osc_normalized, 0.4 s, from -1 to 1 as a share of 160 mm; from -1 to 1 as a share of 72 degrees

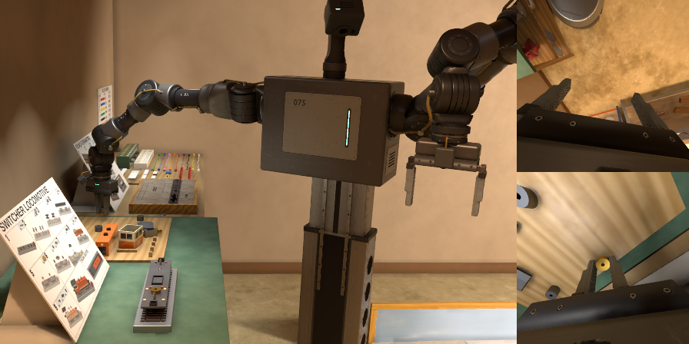R 58 -846 37, -1 0 -100, 5 -100 0, 24. L 440 366 349, 0 0 -100, 0 100 0, 110. Base. Camera 1477 489 605, -88 -44 -21, -45 89 4

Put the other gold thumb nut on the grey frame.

[0.111, 0.158, 0.294, 0.001, -0.006, 0.096, 0.77, 0.000, 0.000, 0.000, 0.000, 0.000, 0.000, -1.00, 0.000, 0.000, 0.000]
